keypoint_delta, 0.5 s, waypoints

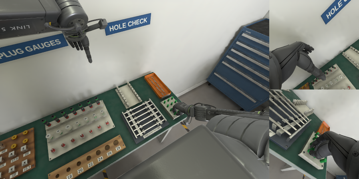R 259 681 349, -3 100 6, -49 -7 87, 6, tips 12 29 104, 18 48 105, 3 47 106, -8 34 55, -18 33 50. L -189 279 401, 0 100 0, 48 0 -88, 81, tips 13 10 103, 18 -89 104, 3 -90 105, -11 -90 102, -24 -88 86. Base. Head -29 52. Camera 1556, 0 79 62, 100 0 0

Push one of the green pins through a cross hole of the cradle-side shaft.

R470450510497500505503500495t501506498i500494498m500500500r500500500l500500500 L499500500 B500500500
